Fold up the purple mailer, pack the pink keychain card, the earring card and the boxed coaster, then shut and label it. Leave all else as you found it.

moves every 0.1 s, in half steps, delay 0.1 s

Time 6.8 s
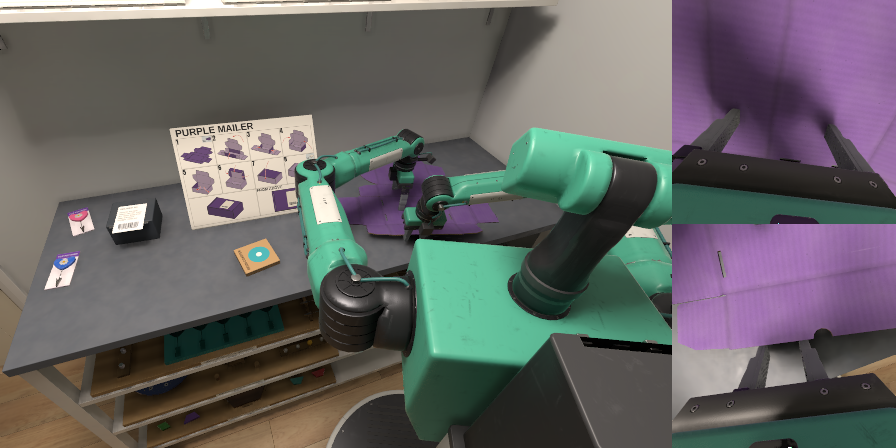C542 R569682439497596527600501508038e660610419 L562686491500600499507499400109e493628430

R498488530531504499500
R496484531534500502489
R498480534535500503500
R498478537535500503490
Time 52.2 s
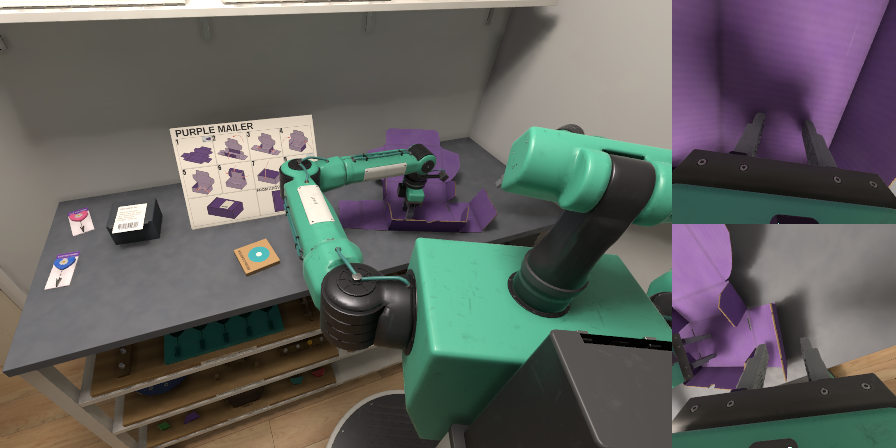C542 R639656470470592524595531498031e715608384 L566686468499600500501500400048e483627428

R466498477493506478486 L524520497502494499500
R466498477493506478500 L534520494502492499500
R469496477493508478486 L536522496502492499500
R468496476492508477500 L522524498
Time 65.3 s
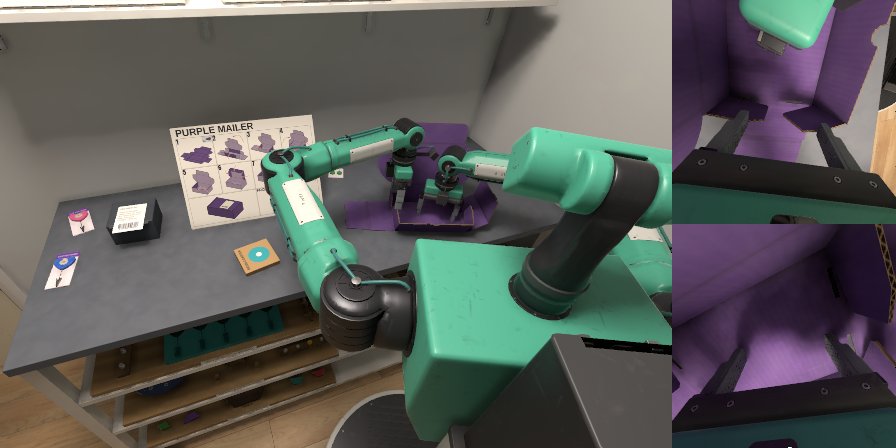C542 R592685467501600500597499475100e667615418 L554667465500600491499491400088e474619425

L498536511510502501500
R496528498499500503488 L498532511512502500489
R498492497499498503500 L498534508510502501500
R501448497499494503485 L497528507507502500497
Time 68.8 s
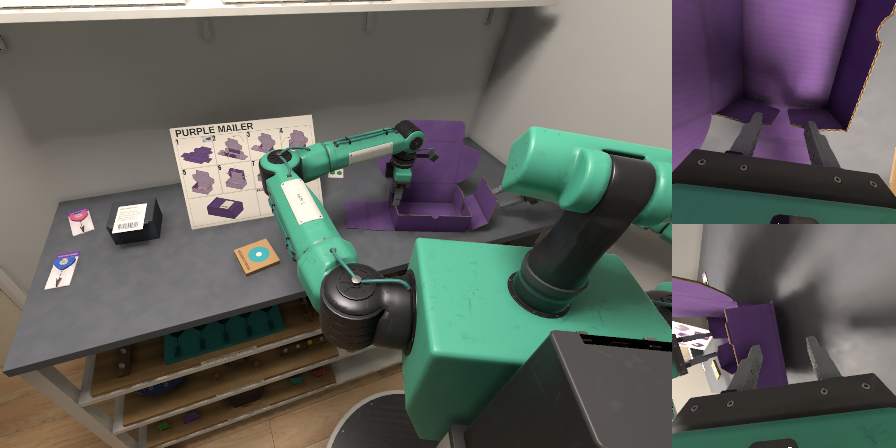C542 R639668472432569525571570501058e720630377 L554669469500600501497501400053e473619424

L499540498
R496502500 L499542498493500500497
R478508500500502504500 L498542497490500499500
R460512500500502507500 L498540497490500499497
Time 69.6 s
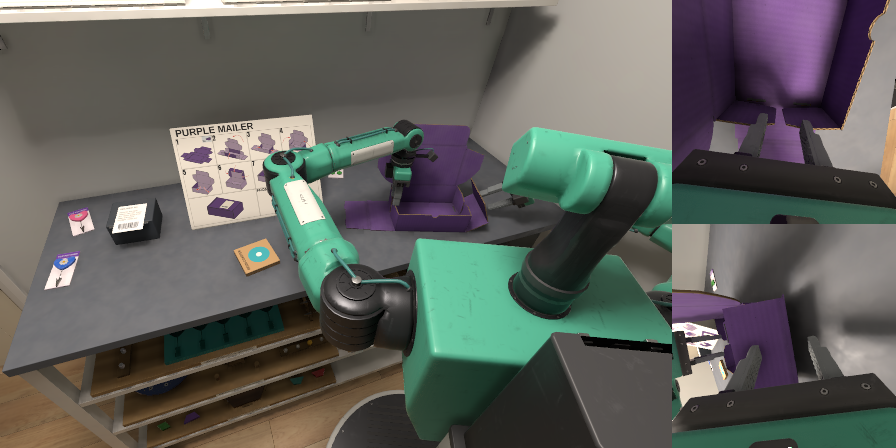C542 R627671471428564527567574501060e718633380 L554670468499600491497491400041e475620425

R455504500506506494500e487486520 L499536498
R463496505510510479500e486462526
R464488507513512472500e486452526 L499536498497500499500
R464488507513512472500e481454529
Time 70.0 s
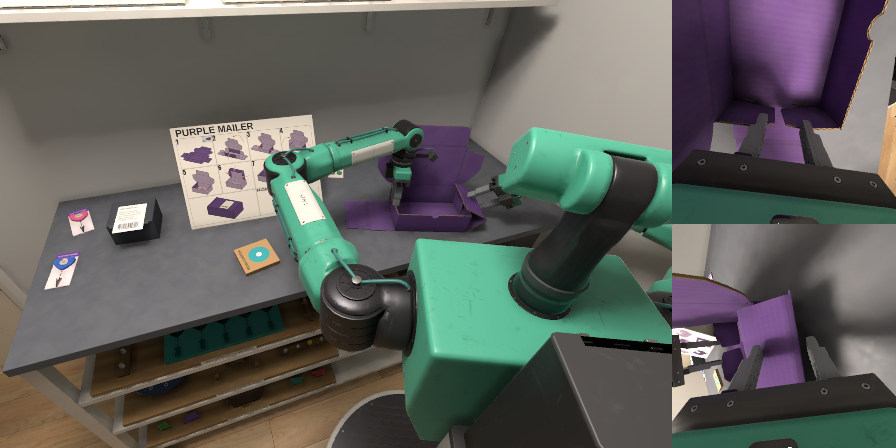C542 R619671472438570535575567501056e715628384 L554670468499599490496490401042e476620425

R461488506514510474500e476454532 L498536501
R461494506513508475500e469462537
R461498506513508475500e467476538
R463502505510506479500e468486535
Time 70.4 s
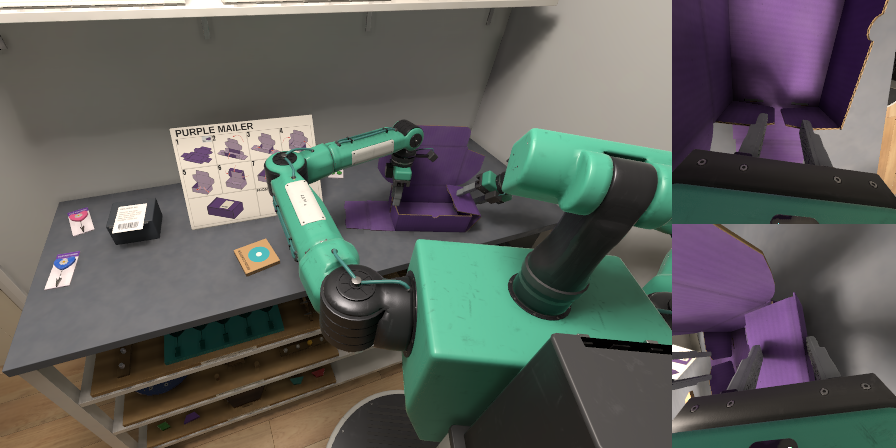C542 R612669473452576545585553501056e711621390 L554670467499599490497490401041e476621425

R476502503507504488500e476492522
Re491498508
R498502501
hold
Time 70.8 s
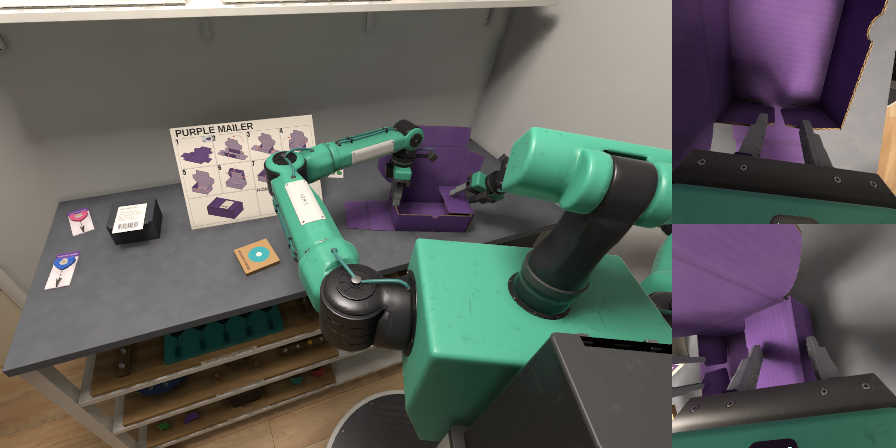C542 R609669473459577549589546501056e707618394 L554670468499599489497489401041e476620425

R497502502501500497500 L498536501500502500496
R494504502501500487500
R489508502500500478496 L498534504502502499500
R487510501500500481500
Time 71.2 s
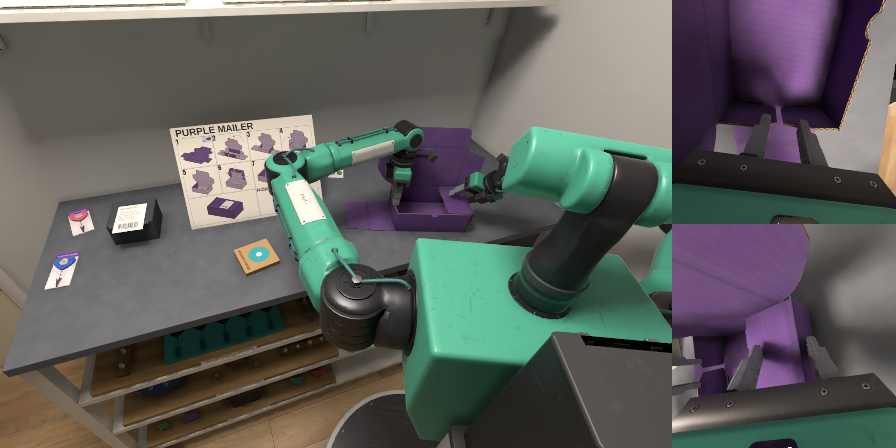C542 R608670473466580550592539501055e704617397 L554670468499600490496490401034e476620425

R489516502499500484493
R493522504500500481500
R493530504500498474491 L498532501
R497532502499498469500 L498526501502500499500
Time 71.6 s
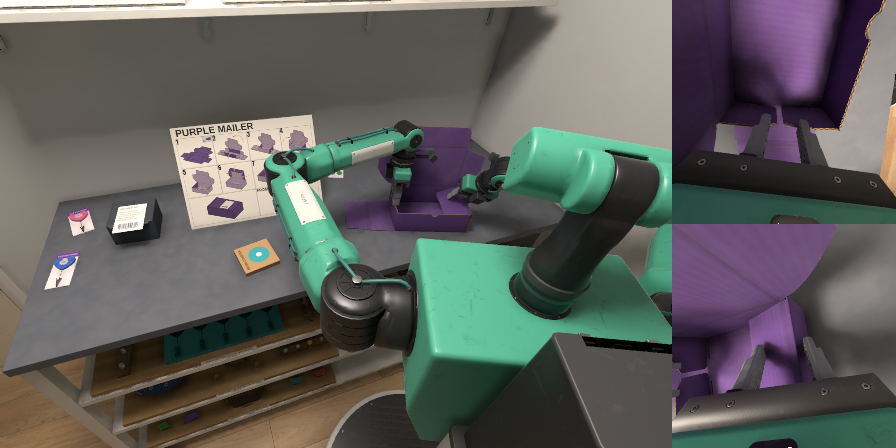C542 R608673474479584550597524501041e699614401 L554670468499600491496491401034e476621425

R498536501499498472490 L498520501
R506536501499500477489
R507534500498500482488 L500520500
R510530501499500487500
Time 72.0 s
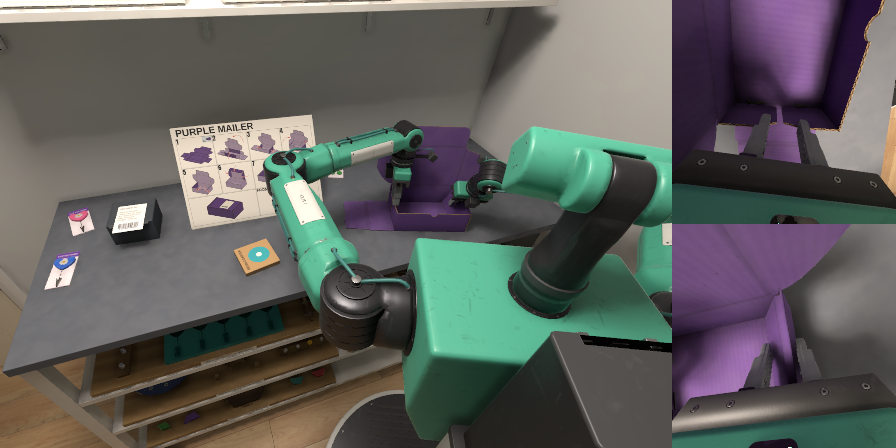C542 R610677474495586551600505501023e693612405 L554670468499600492496492400036e475620425

R512530500498498489490
R514536500498500494490
R517540501497500495490
R516542499
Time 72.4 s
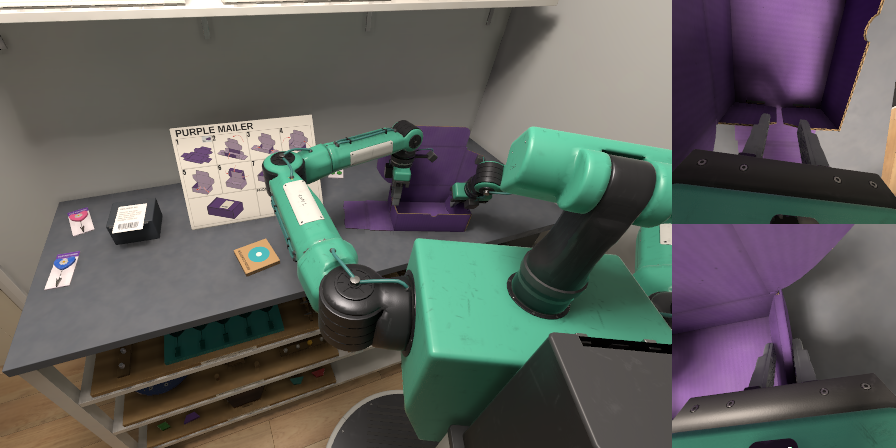C542 R610677474496585552600503502021e693612405 L554670468500600492496492400036e475620425

R514546500
R514552500
R514560500
R516570499
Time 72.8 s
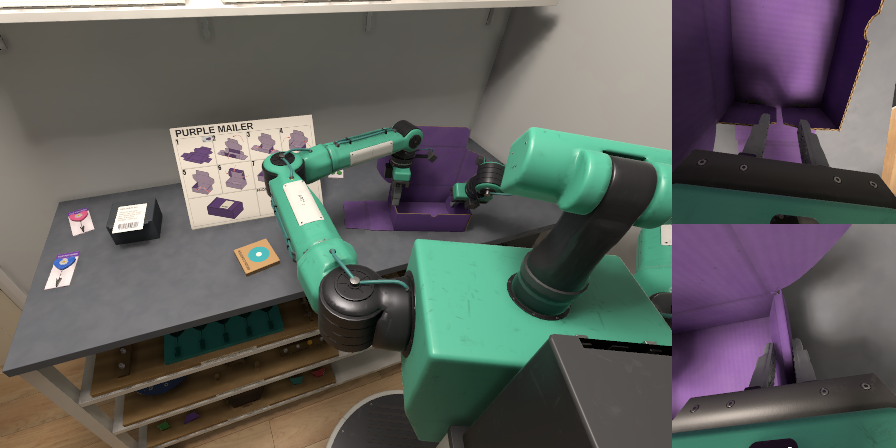C542 R610677474496585553600503502021e693612405 L554670468500600493496493400036e475621425

R516578499
R516584499490502492490
R519586500488502493490e485522510
R519578500488502493490e491522508 Le496502500
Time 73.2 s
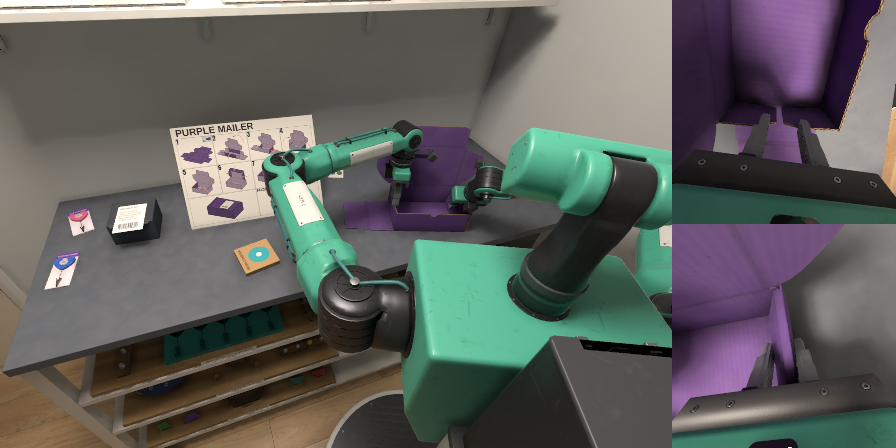C542 R609681474496584554600504502027e692614406 L554670468500600493496493400036e476621425

R521568499490502492490
R521564499490502492490
R521562499489502490490
hold
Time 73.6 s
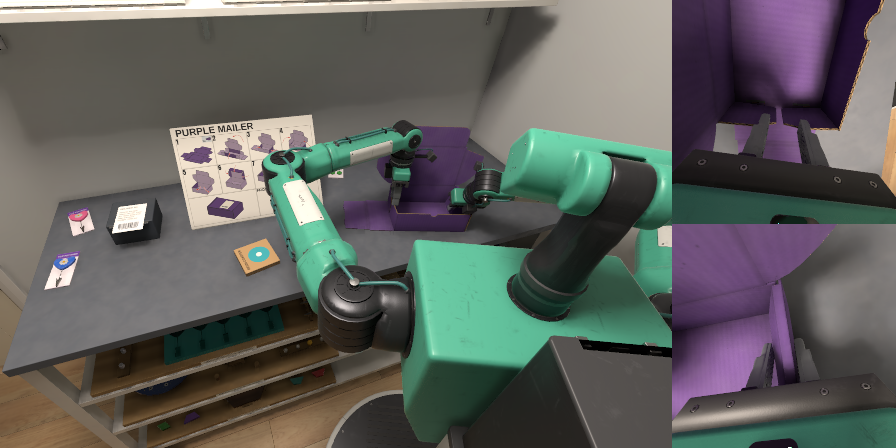C542 R610682474496585553600504502024e692614406 L553670468500600492496492400036e475620425

R519560500492502491490
R519558500493502493490
R519558500493502493490
hold
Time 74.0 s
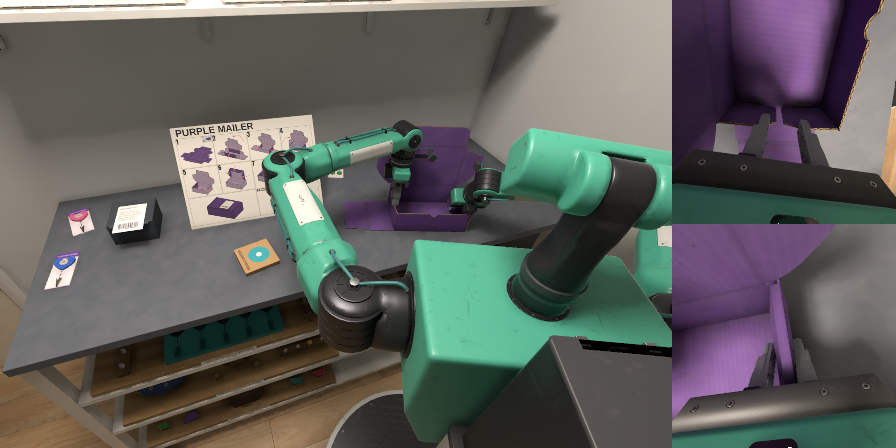C542 R610682474496585553600503502022e692614406 L553670468500600492496492400036e475620425

hold
hold
R514548500
R513538501
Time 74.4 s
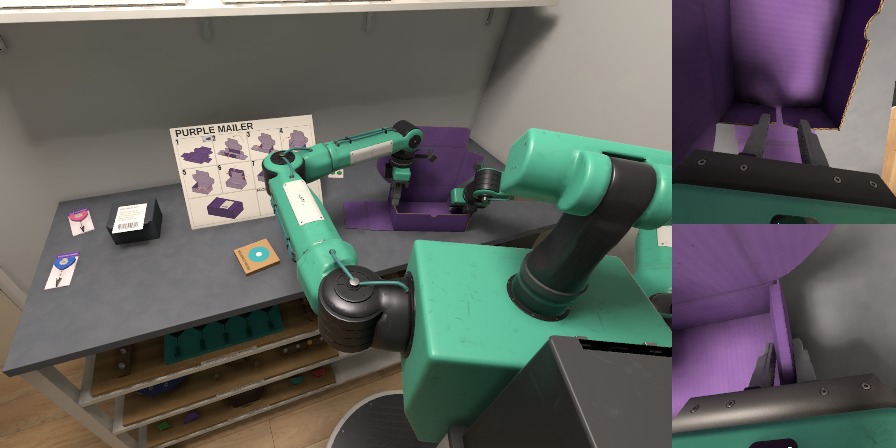C542 R610682474497585553600503502022e692614406 L553670468500600492496492400036e475620425

R511528502
R511518502494500494500
R510510501496500493490
R508506502497500495490
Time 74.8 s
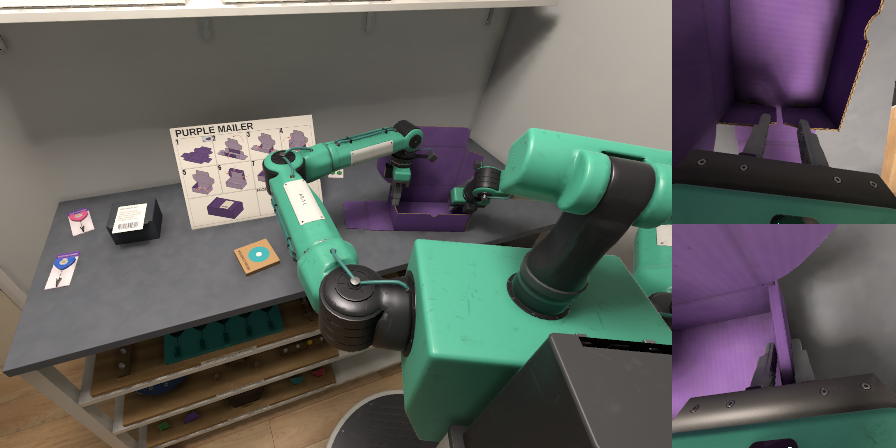C542 R610682474498586550600502501018e692613406 L554670468499600492496492400035e475620425

R508504502498500497491
R506502501501500497491
R506504501501500497492 L500520500
R502506499500500496495
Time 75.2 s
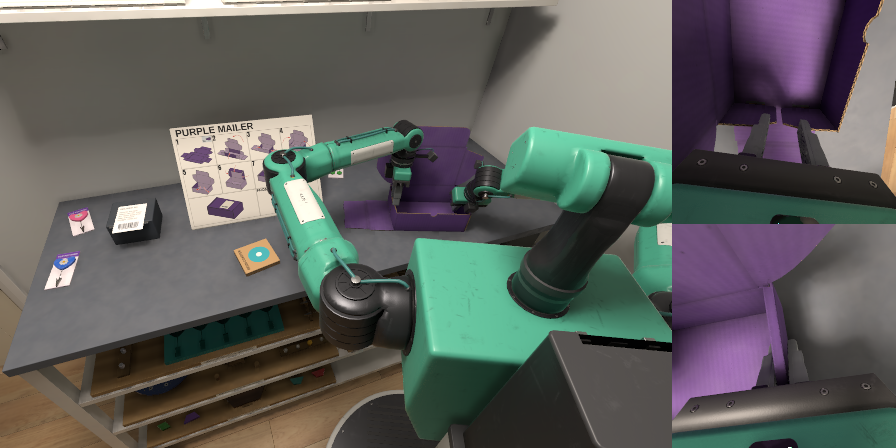C542 R611682475498586550600502501010e692613406 L554670468499600492496492400036e475619425

R502512499499500498495
R500520500499500498497
R499530498
R499538498
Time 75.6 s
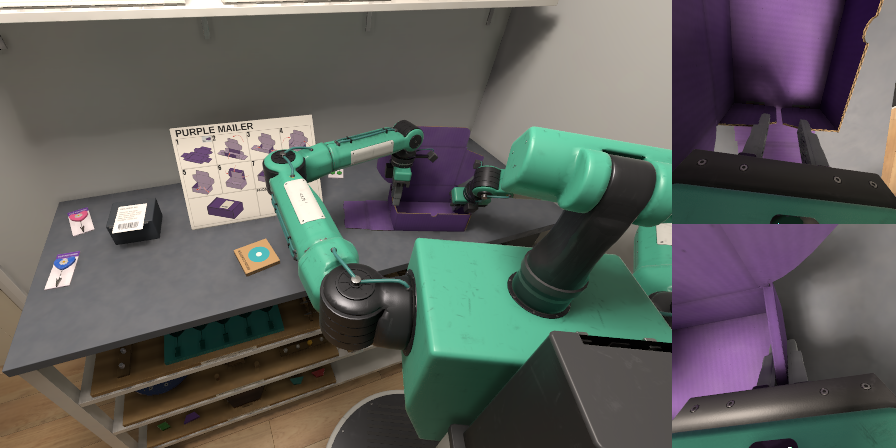C542 R611682475500586550600500501009e691613406 L554670468500600492496492400036e475619425

R499544498
R499548498498500501508
R500548500
hold
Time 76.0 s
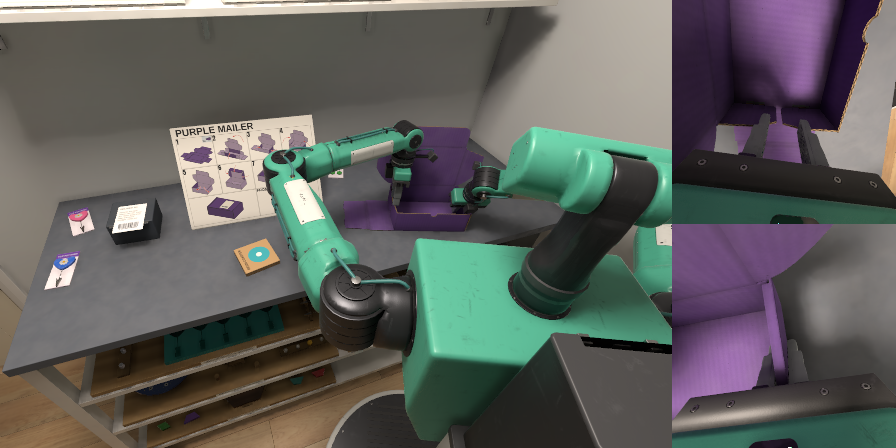C542 R611684474499588548600500501010e691614407 L554670468500600492496492400036e475620425

R499542503
hold
R499540503507500500490 L498520501
R499532503 L498518501
R499524503 L501516502
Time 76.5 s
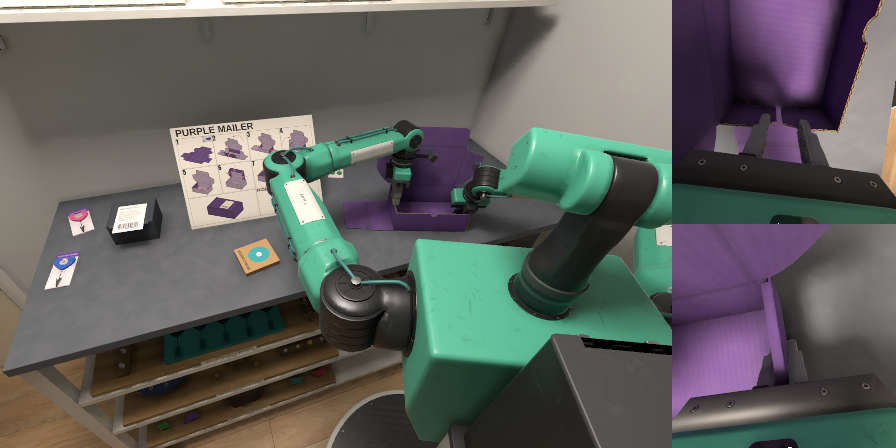C542 R611684474499588547600500501009e691614407 L554670468500600492496492400036e475620425

R498520504 L506516501
R498518504 L507510500502498499500
R498516504 L503482501509488499500
L490452499514476500494
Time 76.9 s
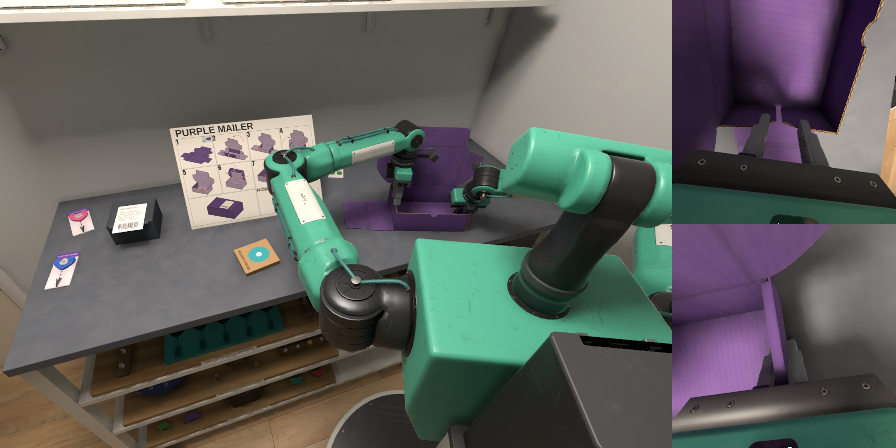C542 R611684474499588547600500501009e691614406 L555670468500600493498493400037e476620425

L468448494513466501500
L447470489507464500491
L436488486502464499500
L434494486499462498493
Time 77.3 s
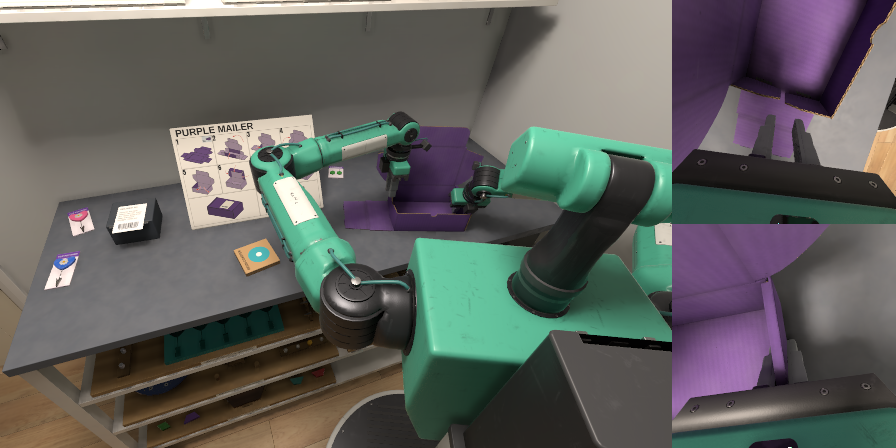C542 R611684474499588547600500502009e691614406 L547662467500600501522501402022e469616422

L434498486500462500500
L435500487500464500495
L440504488498464501500e457498470
L445508492498462501497
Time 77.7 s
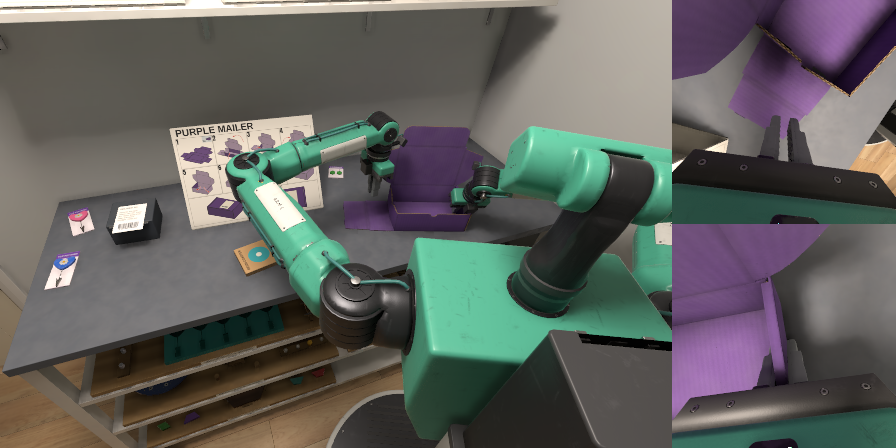C542 R611684474499588547600500502009e691614406 L531661464500600500551500414010e454616414

L453510497500462500500
L460512500499464498500
L463516502499464498500
L466518503500462500495
